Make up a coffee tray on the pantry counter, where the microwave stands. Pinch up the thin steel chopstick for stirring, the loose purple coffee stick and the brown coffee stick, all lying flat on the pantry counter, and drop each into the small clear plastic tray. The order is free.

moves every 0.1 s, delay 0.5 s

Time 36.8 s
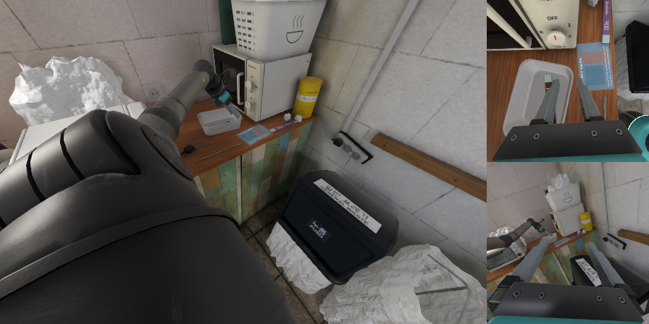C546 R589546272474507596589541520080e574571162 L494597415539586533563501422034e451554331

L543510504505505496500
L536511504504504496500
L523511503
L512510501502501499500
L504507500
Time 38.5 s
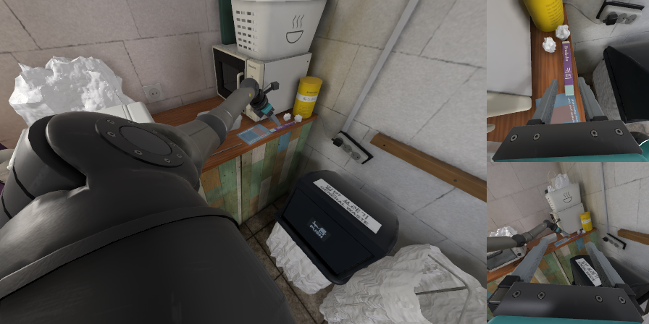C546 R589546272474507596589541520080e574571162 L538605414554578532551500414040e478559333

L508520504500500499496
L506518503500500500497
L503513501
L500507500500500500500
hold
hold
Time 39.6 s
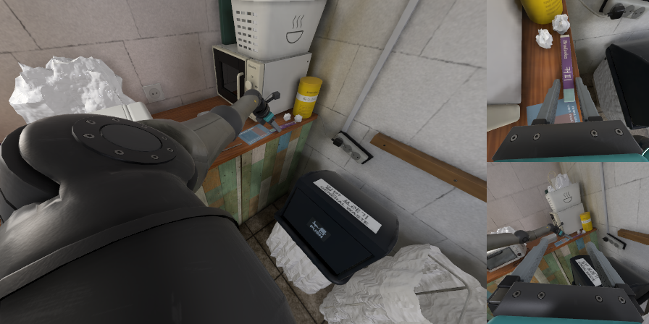C546 R589546272474507596589541520080e574571162 L541615416554578532550500414031e488554334

hold
hold
hold
L497495498500500500496
L493488496500500501500
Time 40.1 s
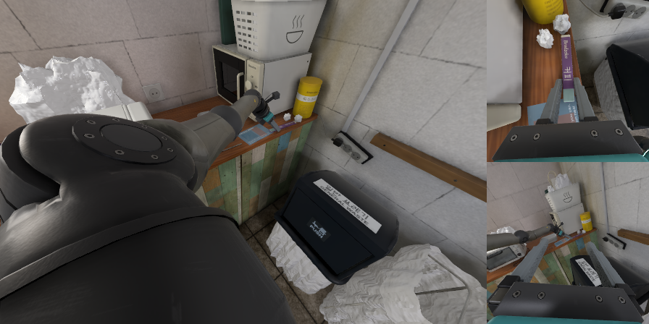C546 R589546272474507596589541520080e574571162 L541615416554578532551500414023e488554334

L485478493500499501500
L480471489499498501500e463515495
L474468485498498502500e462509495
L468468484497497502500e461502496
L461474483495496503500e461496496
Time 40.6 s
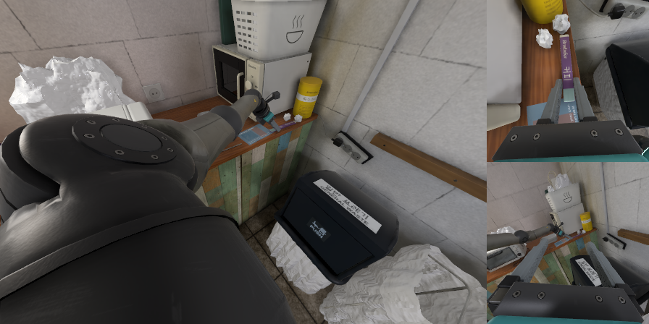C546 R589546272474507596589541520080e574571162 L541615416554578532551500414022e486556334

L456481483494496503500e462494495
L452488486494495503500e464493494
L449493490494495504500e467491493
L448494497495495504500e472490494
L449495505498496503500
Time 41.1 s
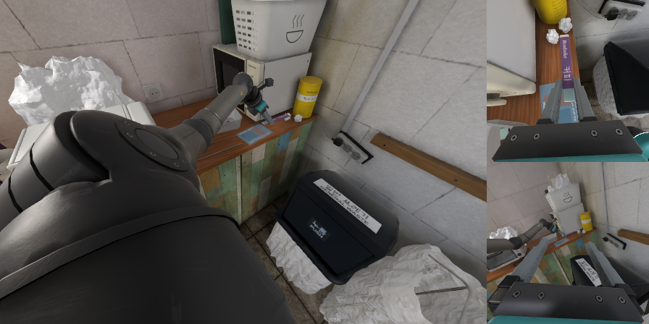C546 R589546272474507596589541521080e574571162 L528600410550581532555500416022e467562332

L450496512500497503500
L450496517502497503500
L452496522504497502500
L454497526505498502500
L459499525506499503500
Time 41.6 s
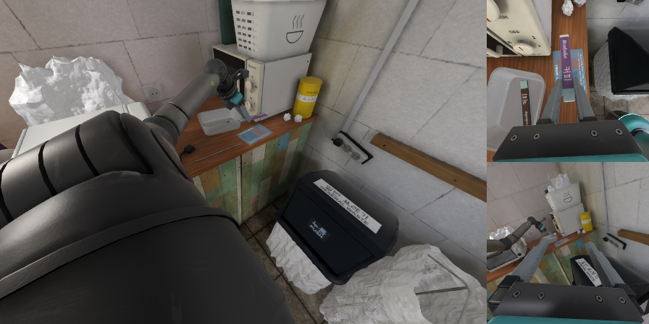C546 R589546272474507596589541521080e574571162 L502594404541587528563495422022e448558328

L465501522505499503500
L476505516504498502500
L487507510
L494505504
hold
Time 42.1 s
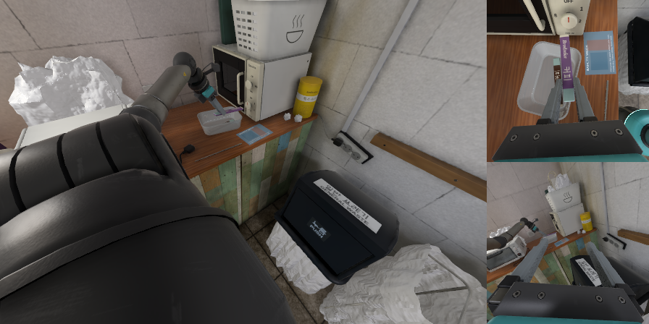C546 R589546272474507596589541521080e574571162 L474591414536587534567501425022e441551328

hold
hold
hold
hold
L502501499
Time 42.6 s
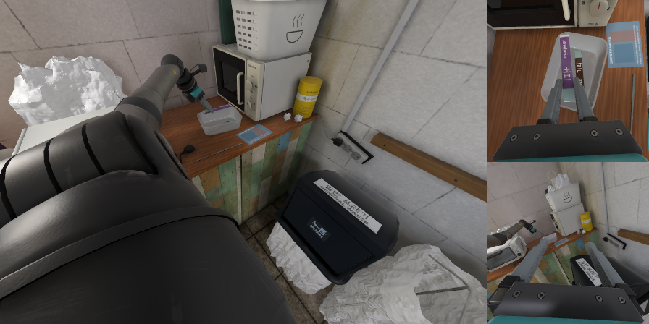C546 R589546272474507596589541520080e574571162 L463594421533586539568507427022e442547330

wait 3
L500507500
L499516500
L499526500500499500500e506513498
L499532500e509514498
L500527500
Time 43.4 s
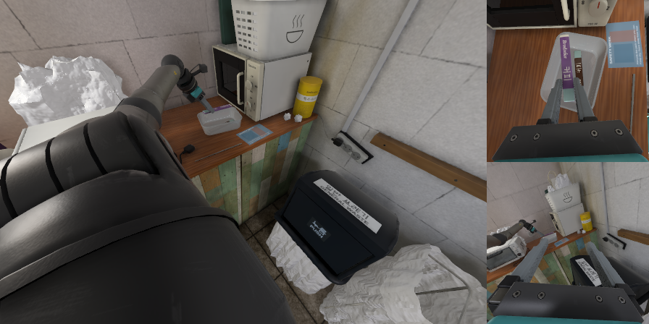C546 R589546272474507596589541520080e574571162 L463594421533586539568507427022e442547330

L500518500500500500510
L500510500500500500509
hold
hold
hold
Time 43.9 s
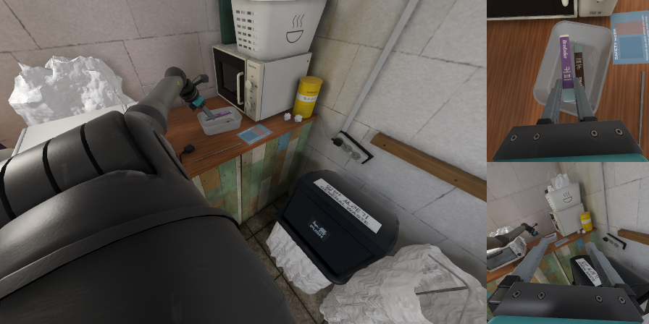C546 R589546272474507596589541520080e574571162 L463604421533586539568507427022e445552330

hold
hold
hold
L499500500
hold
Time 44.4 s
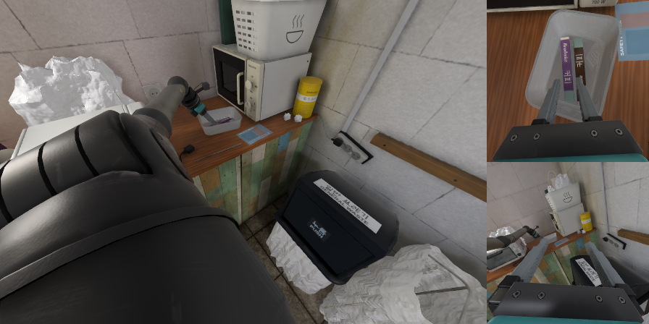C546 R589546272474507596589541520080e574571162 L463609421533586539568507427031e446553330

L499499500
hold
L500500500
L500500500
L500495499500501500500
L501489498499502500500
L506482491499504500500
L512479481498506500500
L517480471498507500500e480510483
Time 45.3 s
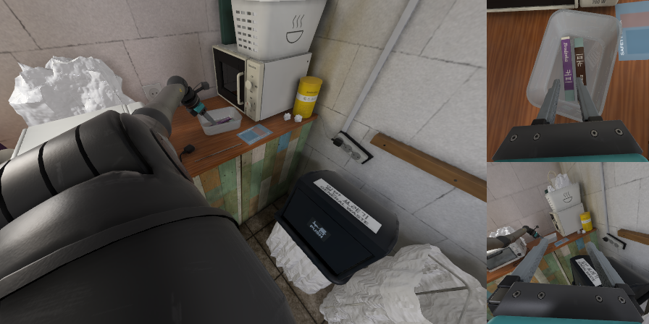C546 R589546272474507596589541521080e574571162 L463609421533586539568507427031e446553330

L521483464499507499497e481517479
L520492458498506500500e483521476
L516500454497506500500
L512508454497505500500
L509513455497505501500
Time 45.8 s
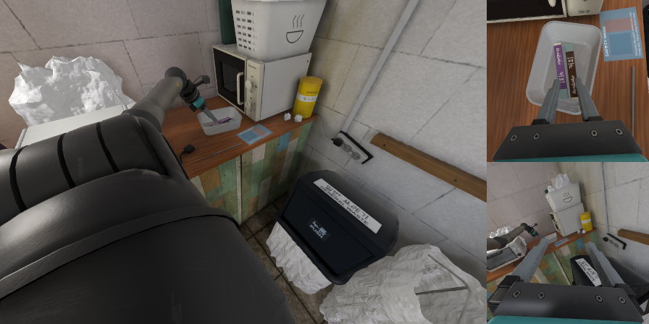C546 R589546272474507596589541521080e574571162 L466601415535587535563506423031e441553328

L507515460496504501500
L506514467497503500500
L504511477498503500500
L502507485
L501504493499501500500
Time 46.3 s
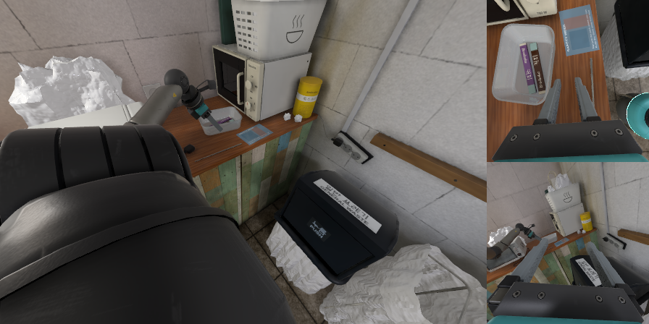C546 R589546272474507596589541521080e574571162 L475599391538588529555503416028e432564314

hold
L500500500499500500500
hold
L501501500500500500497
L502506501
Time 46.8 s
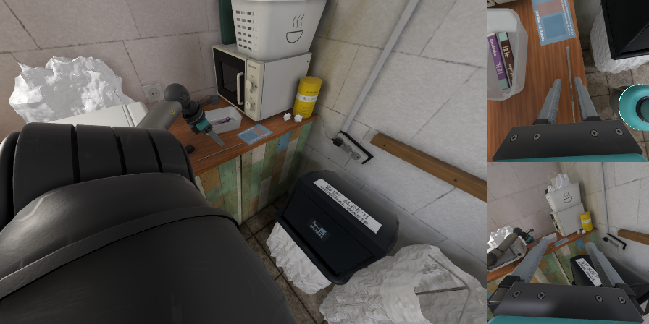C546 R589546272474507596589541521080e574571162 L477605378539589524551501414028e428570304

L503511501500500500496
L504518501500499500500
L504522501500499500496
L503519500
L501513500
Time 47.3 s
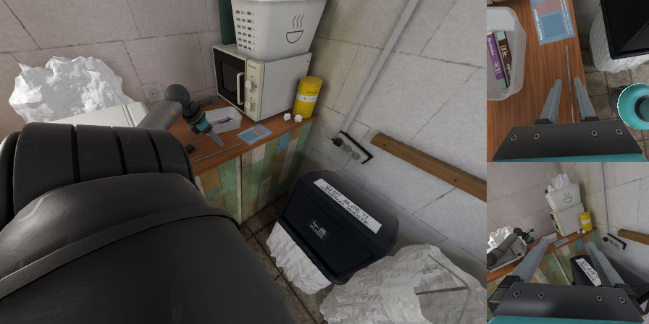C546 R589546272474507596589541520080e574571162 L477606377539589523551500414025e428570304

L500507500
hold
hold
L500501500500500500483
hold
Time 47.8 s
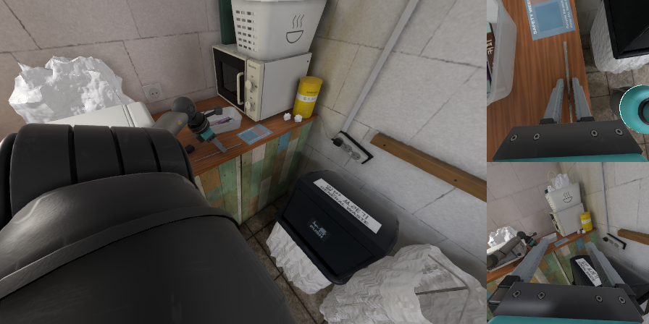C546 R589546272474507596589541520080e574571162 L479615378539589523551500414017e430572303

hold
hold
hold
hold
L500495500501501501500
L499487502502502501500
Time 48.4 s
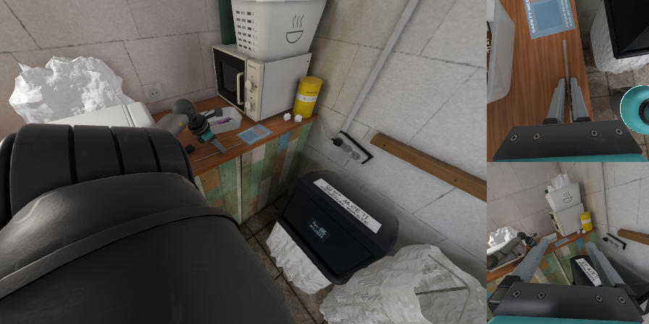C546 R589546272474507596589541521080e574571162 L479616378539589523551500414011e430573302

L499480511504506502500
L498476520507510503500e502488516
L498475528509512503500
L497477532511514503500
L497479534512515504500
L497481534511514505500
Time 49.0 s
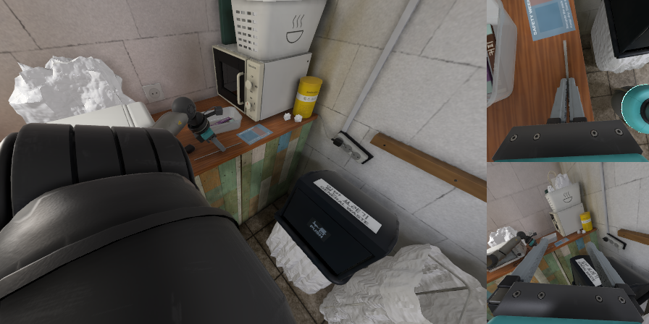C546 R589546272474507596589541521080e574571162 L479613378538589524550502413004e430572303

L497483533511514506500
L496486532511514506500
L495489532510513507500
L495492531510513508500
L495495529510513509500
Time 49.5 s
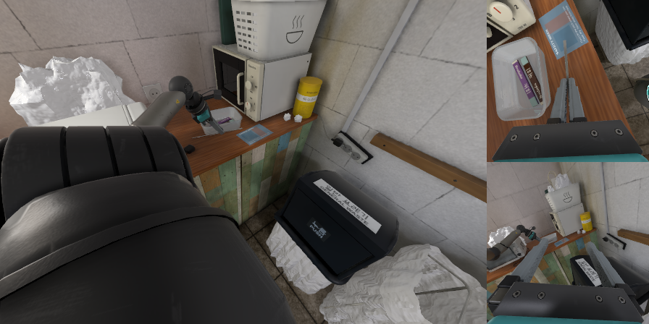C546 R589546272474507596589541520080e574571162 L477601393539587530527520406004e431563313

L494498527509512510500e514484516
L493500524508511509500e516490514
L494502521507509508500
L496503515506507506500
L498504509504505504500
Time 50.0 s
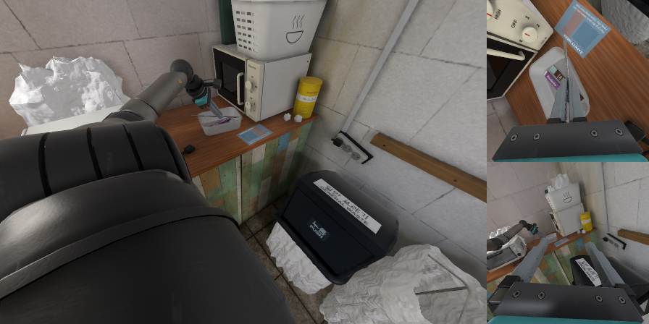C546 R589546272474507596589541520080e574571162 L475594411537586536498539408004e436551325

hold
L500501501
hold
hold
L500507500
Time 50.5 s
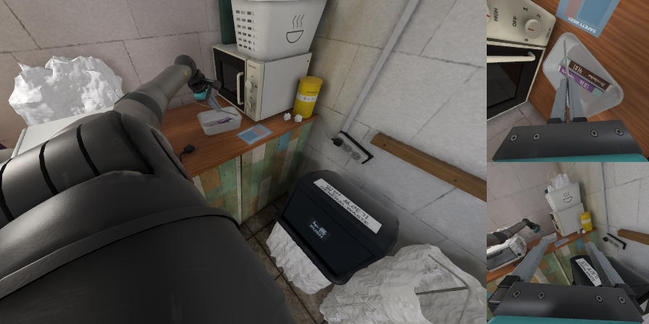C546 R589546272474507596589541520080e574571162 L472594423532586541476549416004e443545331

L501514500
L501521500
L501524500
L501521500
L501515500500500500513
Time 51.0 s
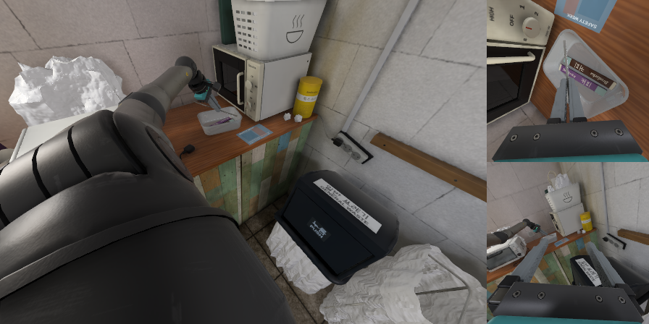C546 R589546272474507596589541520080e574571162 L472595424531585542472550418004e445545332

L500508500
hold
hold
hold
hold
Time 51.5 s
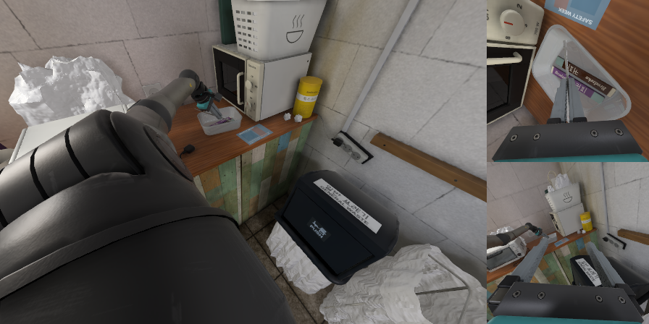C546 R589546272474507596589541520080e574571162 L472605424531585542472550418004e447550332

L499494500
L498487499500500500506
L497477497
L497469495500500500522
L497461492
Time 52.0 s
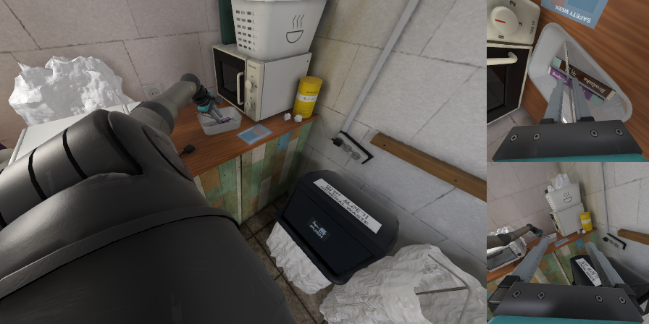C546 R589546272474507596589541521080e574571162 L472607424531585542472550418017e448550332

L497457490500500500538e482484495
L498460489e487490495
L497466490500500500531
L497476493
L498485496
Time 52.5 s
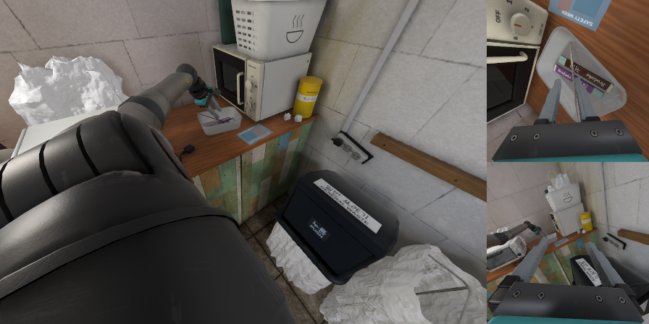C546 R589546272474507596589541521080e574571162 L471598423531585542472550418031e443546331

L499493498
L500498499
hold
hold
hold
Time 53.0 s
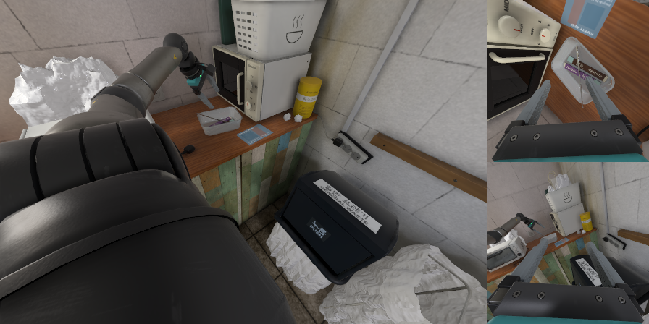C546 R589546272474507596589541521080e574571162 L469579418531585542472551418076e436541328

hold
hold
hold
hold
hold
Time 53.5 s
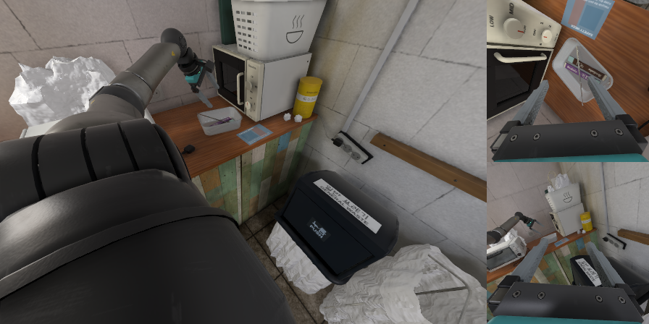C546 R589546272474507596589541521080e574571162 L469577418531585542472550418080e436541328

hold
hold
hold
hold
hold
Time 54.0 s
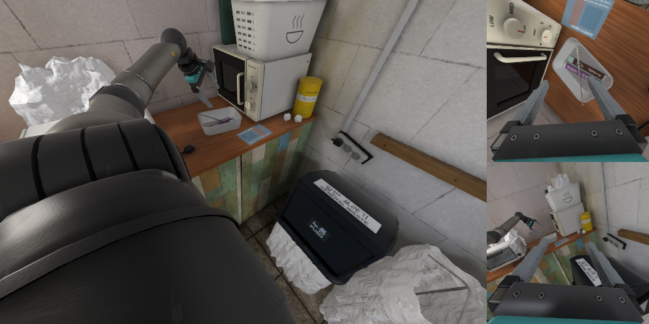C546 R589546272474507596589541521080e574571162 L469577418531585542472550418080e436541328

done
